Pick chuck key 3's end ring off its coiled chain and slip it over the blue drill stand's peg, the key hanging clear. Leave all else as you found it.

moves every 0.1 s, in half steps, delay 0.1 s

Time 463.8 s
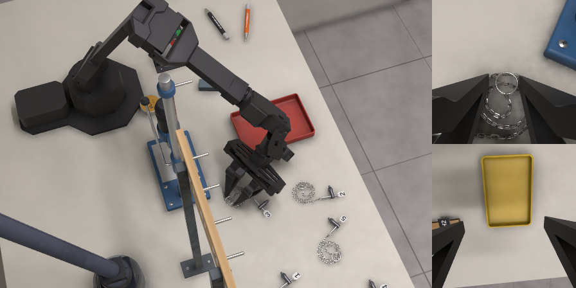C562 R575794259498600499469500595066 L503824388453581466441499580025

L504498491497502496497
L504498491497502496509
hold
hold
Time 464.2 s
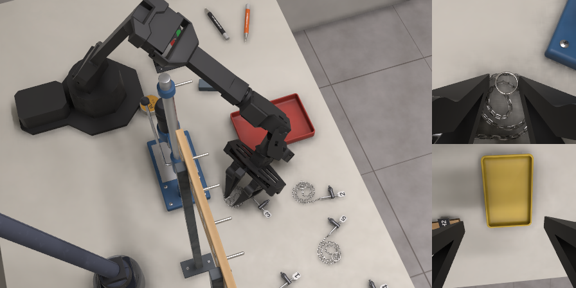C562 R575794259498600499469500595066 L503824388453581466441499580024

hold
hold
hold
L505490494
L505484494496502498500
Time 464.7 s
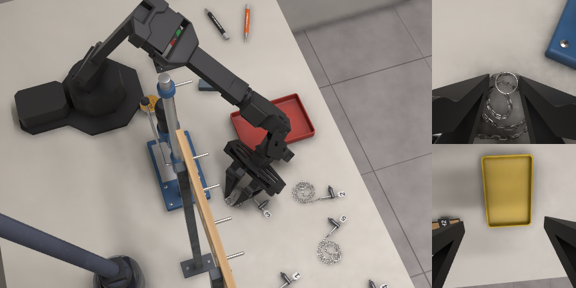C562 R575794259498600499469500595066 L503824388453581466441499580024

L503482493
L503484493
L503490493498500499500
L503496495
